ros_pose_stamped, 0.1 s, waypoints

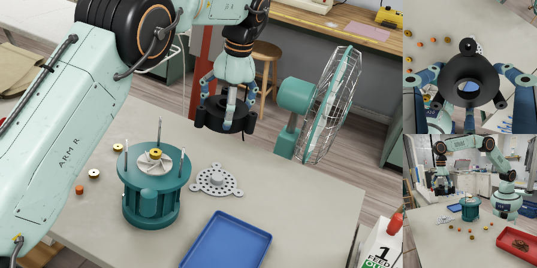R 521 -320 240, 1 -1 -100, -49 -87 0, 101, tips 0 -61 147, 49 28 146, -51 29 147. Base. Camera -286 -227 733, 82 -4 -58, 4 -99 13
pose: {position: {x: 0.5207, y: -0.3201, z: 0.2400}, orientation: {x: 0.967, y: -0.255, z: 0.006, w: 0.003}}
gripper: {position: 0.1014}
thumb: {thumb_x: 0.0000, thumb_y: -0.0608, thumb_z: 0.1466}
index: {index_x: 0.0487, index_y: 0.0279, index_z: 0.1464}
middle: {middle_x: -0.0514, middle_y: 0.0293, middle_z: 0.1466}
base: {forward: 0.0000, left: 0.0000, turn_left: 0.000}

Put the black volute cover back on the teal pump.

pose: {position: {x: 0.4848, y: -0.2695, z: 0.2710}, orientation: {x: 0.967, y: -0.255, z: 0.005, w: 0.003}}
gripper: {position: 0.0877}
thumb: {thumb_x: 0.0000, thumb_y: -0.0494, thumb_z: 0.1467}
index: {index_x: 0.0340, index_y: 0.0197, index_z: 0.1453}
middle: {middle_x: -0.0367, middle_y: 0.0210, middle_z: 0.1466}
base: {forward: 0.0005, left: 0.0004, turn_left: 0.000}
